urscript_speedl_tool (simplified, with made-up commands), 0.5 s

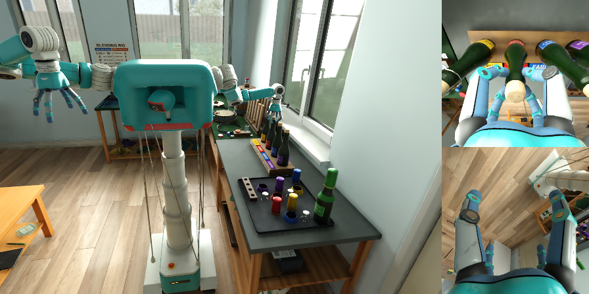R -512 245 743, 0 100 0, 99 0 14, 126, tips 0 -73 123, 72 0 123, 0 72 123, -72 0 123. L 363 545 1523, -1 100 1, 81 2 -59, 32, tips 0 24 121, 22 0 121, 0 -22 121, -23 0 121. Base. Camera 793, 1 44 90, 100 -2 0

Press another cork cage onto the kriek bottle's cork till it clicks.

right: speedl(in_tool([0.000, 0.000, 0.000, 0.00, 0.00, 0.00]), a=5)
right: rq_move(0)
right: set_thumb([0.000, 0.000, 0.000])
right: set_index([0.000, 0.000, 0.000])
right: set_middle([0.000, 0.000, 0.000])
right: set_ring([0.000, 0.000, 0.000])
left: speedl(in_tool([0.000, -0.001, 0.013, 0.00, 0.00, 0.00]), a=5)
left: rq_move(229)
left: set_thumb([0.000, -0.019, -0.007])
left: set_index([-0.032, 0.000, -0.010])
left: set_middle([0.000, 0.032, -0.010])
left: set_ring([0.031, 0.000, -0.010])
set_base([0.000, 0.000, 0.000])
